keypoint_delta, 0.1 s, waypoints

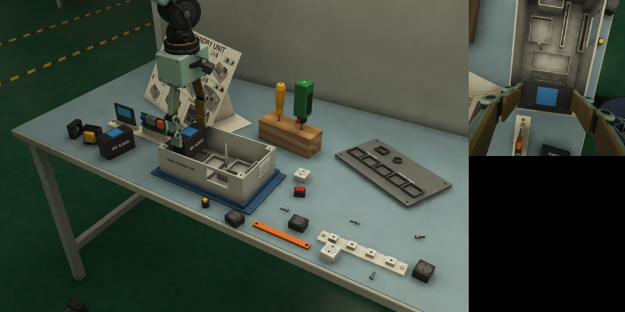R -142 637 1068, -1 100 0, -55 0 -84, 100. Base. Camera 759, -1 56 83, 100 2 0

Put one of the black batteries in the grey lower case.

R499510499495499493506499509 B500500500
